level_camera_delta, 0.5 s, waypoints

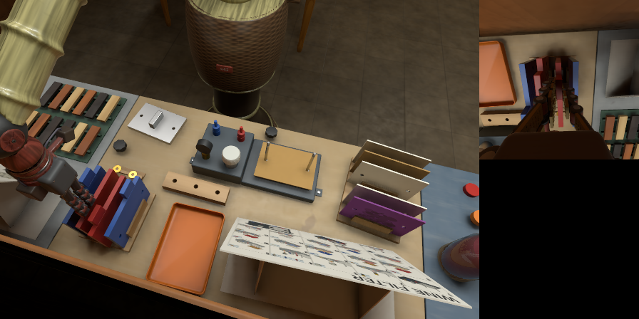R -351 626 244, 0 100 -1, -96 1 27, 11. Base. Camera 785, 1 87 50, 100 -2 0

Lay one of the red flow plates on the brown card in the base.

R495366532480498494489 B500500500
